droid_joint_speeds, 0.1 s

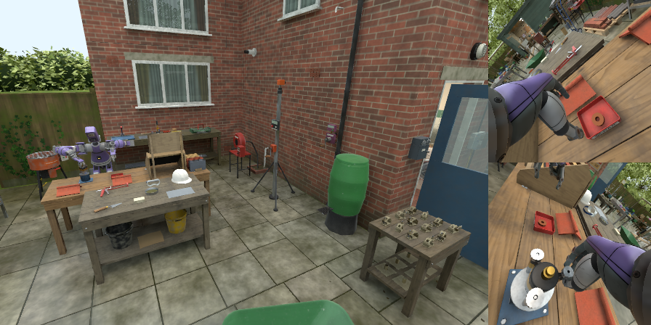R joints 145 50 -107 96 117 -54 -23, 555 -139 977, 0 0 -100, 47 88 -1, 18, tips 13 31 124, 24 65 125, 6 64 125, -10 43 56. L joints 139 66 -89 127 69 -84 60, 494 231 1004, 3 9 -100, -100 -1 -3, 49, tips 15 -3 124, 15 -90 125, 6 -44 74, -10 -40 66. Torso joints 335. Base. Camera 4045 543 2097, -85 40 -34, 42 91 1

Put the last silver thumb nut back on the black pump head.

[0.52, -0.01, -0.53, 0.66, -1.41, 0.27, 2.72, 0.97, 0.009, 0.001, 0.005, -0.005, -0.010, -0.008, 0.000, 0.000, 0.000, 0.000, 0.000, 0.000, 0.00, 0.01, 0.00, 0.01, 0.00, 0.00, 0.00, 0.49, 0.000, 0.000, 0.000, 0.000, 0.000, 0.000, 0.000, 0.000, 0.000, 0.000, 0.000, 0.000, 0.000, 0.000, 0.000, 0.00]
